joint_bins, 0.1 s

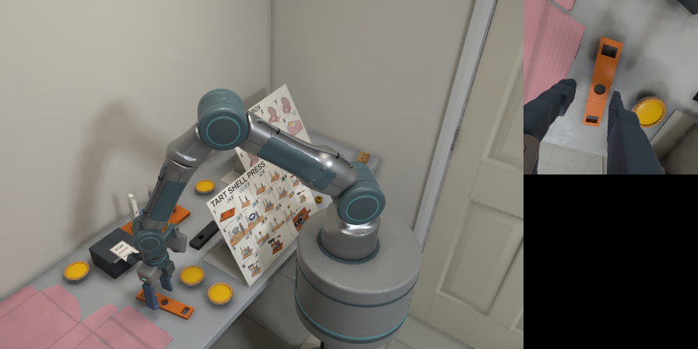R joints -25 48 105 -11 31 -137, 518 198 56, -1 -11 -99, -15 -98 11, 54. Torso joints 310. Base. Camera -8 939 1119, 24 -76 -60, -96 -30 0

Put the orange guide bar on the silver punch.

128 128 128 128 128 128 153 128 128 128 128
